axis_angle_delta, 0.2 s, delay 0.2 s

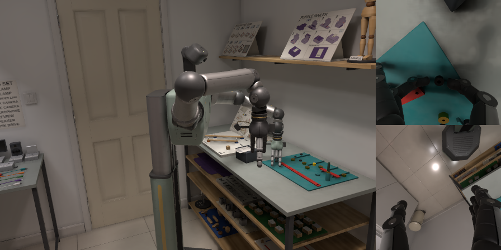R 378 -347 351, 0 -1 -100, 0 100 -1, 126, tips 0 -75 145, 23 74 147, 0 74 147, -23 74 147. L 519 431 8, -1 -3 -100, 12 99 -3, 30, tips 0 24 128, 23 -103 129, 0 -23 131, -23 -100 131. Base. Camera 338 -1481 800, -20 94 -27, 98 19 -5

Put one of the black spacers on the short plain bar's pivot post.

right position: 0.0 0.0 0.0
left position: 0.0 0.0 -0.1; rotation: -0.87 0.49 -0.08 0.1; gripper: 0.7; thumb: 0.0 -1.2 0.1; index: 0.0 0.0 0.0; middle: 0.0 1.1 0.0; ring: 0.0 -0.3 -0.2
base: 0.0 0.0 0.0
